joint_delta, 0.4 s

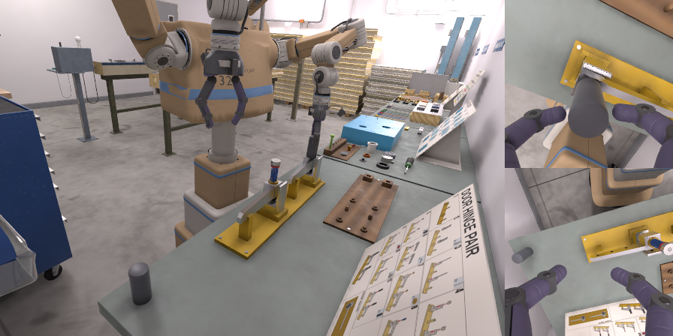R joints 142 36 -124 111 -75 37 74, 357 -292 1147, 0 0 -100, 12 99 0, 50, tips 0 -33 146, 0 33 147. L joints 112 19 -113 118 -67 10 -46, 330 162 994, 1 0 -100, 60 -80 1, 46, tips 0 32 130, 0 -31 130. Torso joints 564. Base. Camera 829 -672 1311, -63 65 -42, 69 72 8

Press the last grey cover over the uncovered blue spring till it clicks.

R524509444481514507541501t500499499i500500500 L517504510506493519504501t500500500i500499500 B500500500
